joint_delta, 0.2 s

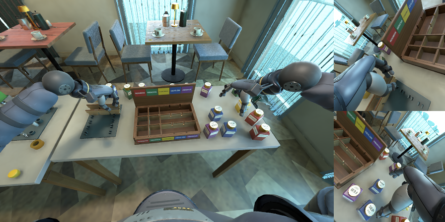R joints 66 84 -60 129 -107 64 -148, 451 -302 174, 0 0 -100, 96 29 0, 96, tips 15 -11 123, 23 106 124, 6 106 125, -10 40 66, -21 39 59. L joints 52 57 -48 113 68 -69 12, 526 214 121, -1 0 -100, -82 58 1, 18, tips 15 -30 124, 24 -64 125, 7 -63 126, -10 -40 66, -22 -39 59. Torso joints 666. Base. Head -5 51. Camera 126 -6 552, 63 -5 -77, -9 -100 0

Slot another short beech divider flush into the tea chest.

Rt500499500i499500500m500500500r500500500l500500500 L490506503456457510542500t500500500i499500500m500500500l500500500 E501499
